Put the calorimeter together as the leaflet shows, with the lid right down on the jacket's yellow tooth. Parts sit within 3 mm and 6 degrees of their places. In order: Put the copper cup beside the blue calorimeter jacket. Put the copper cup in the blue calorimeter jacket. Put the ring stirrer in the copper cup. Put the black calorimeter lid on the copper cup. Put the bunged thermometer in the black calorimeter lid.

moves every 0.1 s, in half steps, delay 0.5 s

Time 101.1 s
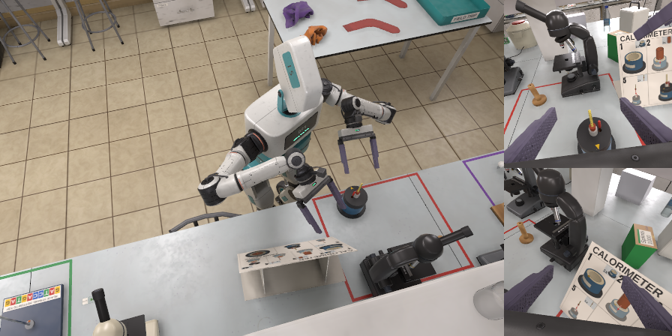C558 R565784372550568447427500431123e461759390 L604796431516553417402500482122e647806514

hold
hold
hold
hold
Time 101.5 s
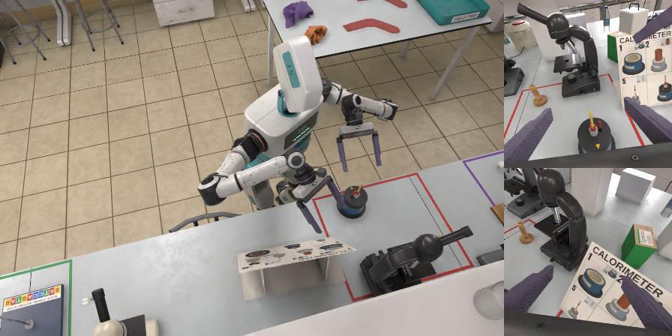C558 R565784372550568447427500431123e461759390 L604794431516553417402500482128e648803514

hold
hold
hold
hold
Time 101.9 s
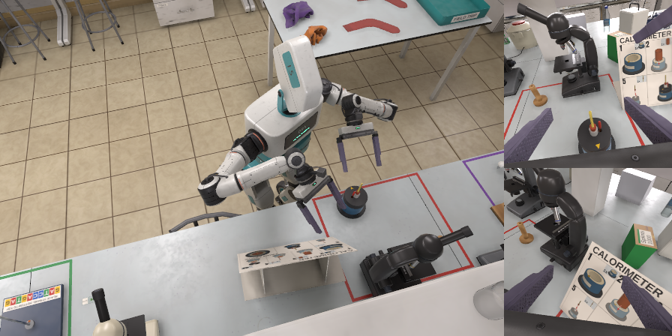C558 R565784372550568447427500431123e461759390 L604794431516553417402500482128e647803514

hold
hold
hold
hold
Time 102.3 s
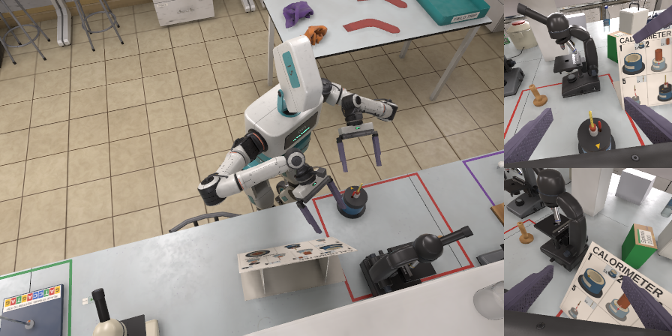C558 R565784372550568447427500431123e461759390 L604794431516553417402500482128e647803514

done
